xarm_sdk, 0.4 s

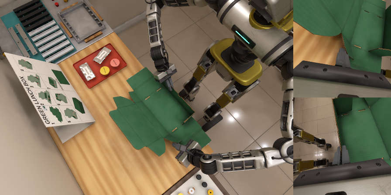R 358 -82 55, 0 64 -77, 100 5 4, 3. L 527 166 56, 14 -65 -74, -98 -20 0, 0. Base. Camera 719 194 1038, -21 -29 -93, -81 58 0
right.set_servo_cartesian([358.3, -82.2, 54.9, 177.1, -39.9, 94.5])
right.set_gripper_position(21)
left.set_servo_cartesian([526.5, 165.9, 55.7, -179.7, -42.0, -78.4])
left.set_gripper_position(0)
base.move(0.0, 0.0, 0.0)

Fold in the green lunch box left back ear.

right.set_servo_cartesian([358.6, -81.8, 54.7, 177.3, -39.7, 94.6])
right.set_gripper_position(0)
left.set_servo_cartesian([507.3, 114.7, 76.6, -179.8, -42.8, -80.0])
left.set_gripper_position(1)
